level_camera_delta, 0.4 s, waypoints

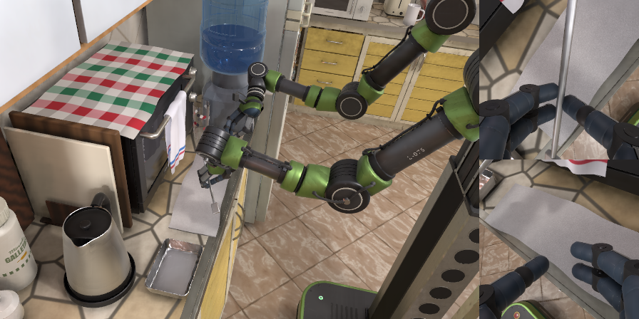R 35 772 1093, -51 74 -45, -48 19 86, 20, tips 0 -18 144, 12 19 146, -12 19 146. L -30 790 866, -33 90 30, 90 19 40, 2, tips 0 11 145, 12 -8 146, -12 -9 146. Camera 939, 5 63 78, 100 -8 0

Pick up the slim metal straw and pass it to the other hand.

R516501501466520502506t500496501i500502501m500502501 L519516573514491474498t500491496i500506497m500506497
